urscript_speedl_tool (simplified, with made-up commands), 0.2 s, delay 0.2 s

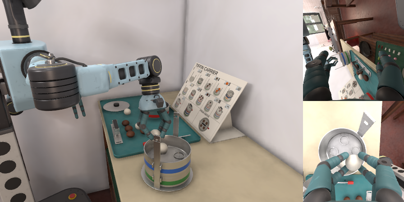R 8 365 603, 9 96 -26, -94 0 -33, 20, tips 18 -18 131, 19 18 130, -19 18 131, -19 -19 130. L -373 416 944, 38 42 -82, 0 89 45, 112, tips 19 66 131, 19 -66 131, -19 -66 131, -19 66 131. Base. Camera 523, 0 38 93, 100 1 0

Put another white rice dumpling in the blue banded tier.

right: speedl(in_tool([0.035, -0.033, 0.079, 0.00, 0.03, -0.04]), a=5)
right: rq_move(215)
right: set_thumb([0.000, 0.000, 0.000])
right: set_index([0.000, 0.000, 0.000])
right: set_middle([0.000, 0.000, 0.000])
right: set_ring([0.000, 0.000, 0.000])
left: speedl(in_tool([0.000, 0.000, 0.000, 0.00, 0.00, 0.00]), a=5)
left: rq_move(0)
left: set_thumb([0.000, 0.000, 0.000])
left: set_index([0.000, 0.000, 0.000])
left: set_middle([0.000, 0.000, 0.000])
left: set_ring([0.000, 0.000, 0.000])
set_base([0.000, 0.000, 0.00])
